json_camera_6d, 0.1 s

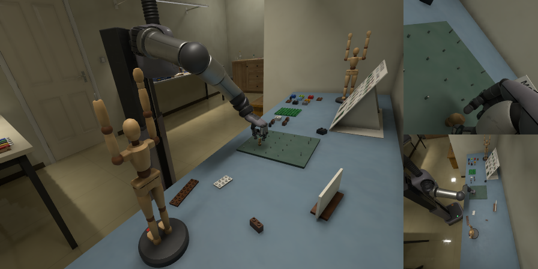R 251 14 820, 12 91 40, 75 18 -63, 10, tips 12 23 104, 13 55 105, 6 36 62, -8 34 55. Base. Camera 1143, -12 -91 -40
{"arm": {"position": [0.251, 0.014, 0.820], "rotation": [0.645, -0.382, 0.662, 0.754, 0.180, -0.632], "gripper": 0.010, "thumb": [0.012, 0.023, 0.104], "index": [0.013, 0.055, 0.105], "middle": [0.006, 0.036, 0.062], "ring": [-0.008, 0.034, 0.055]}, "base": [0.000, 0.000, 0.000]}

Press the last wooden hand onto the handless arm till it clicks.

{"arm": {"position": [0.252, 0.027, 0.826], "rotation": [0.648, -0.382, 0.659, 0.752, 0.180, -0.634], "gripper": 0.010, "thumb": [0.012, 0.023, 0.104], "index": [0.013, 0.055, 0.105], "middle": [0.006, 0.036, 0.061], "ring": [-0.008, 0.034, 0.055]}, "base": [0.000, 0.000, 0.000]}
